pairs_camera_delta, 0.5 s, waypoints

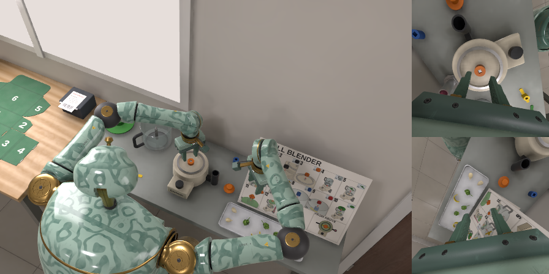R 177 174 1301, -5 62 78, -34 -75 57, 48. L -65 76 1462, -4 62 78, -87 36 -33, 40. Base. Camera 1318, 5 -62 -78

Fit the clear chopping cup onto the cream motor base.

R: position x=+0 y=+0 z=+0 | L: position x=-64 y=-87 z=+2 rotation rx=-1.4 ry=+22.3 rz=+27.9 grip=-6 | base forward=+0 left=+0 turn_left=+0.0
